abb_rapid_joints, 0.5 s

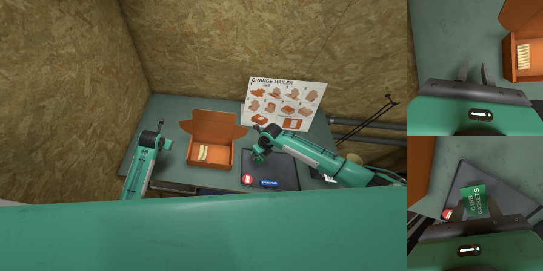R joints 23 47 -53 97 47 -77 13, 476 -312 71, -1 0 -100, 46 -89 0, 53. L joints 1 5 -14 106 3 -78 -10, 545 166 135, 46 -9 -88, -40 -91 -12, 31. Torso joints 924. Base. Head -3 58. Camera 124 -6 851, 53 -3 -85, -5 -100 0
T_ROB_R: MoveAbsJ [23.3,46.8,-53.4,96.9,47.4,-77.3,13.3], vmax, fine, tool0;
T_ROB_R: g_MoveTo 52.7;
T_ROB_L: MoveAbsJ [1.2,5.3,-14.2,106.4,3.3,-77.8,-9.8], vmax, fine, tool0;
T_ROB_L: g_MoveTo 31.3;
Set_torso [924.5];
Set_base [0.0,0.0,0.0];
Set_head [-2.9,57.6];

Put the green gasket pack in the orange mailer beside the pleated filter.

T_ROB_R: MoveAbsJ [26.4,34.5,-52.3,100.4,41.6,-90.9,44.0], vmax, fine, tool0;
T_ROB_R: g_MoveTo 48.0;
Set_head [-2.8,57.6];
